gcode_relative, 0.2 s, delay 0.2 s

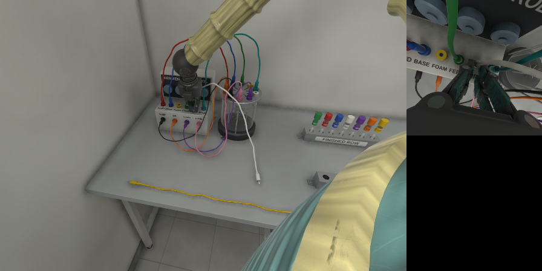R 843 -22 144, 33 -17 -93, -46 -89 -1, 12. Base. Camera 134 133 602, 73 -20 -66, -27 -96 -1

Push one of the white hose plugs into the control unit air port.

G91 G1 X0.0 Y0.0 Z0.0 A0.1 B0.1 C0.2 S26.4
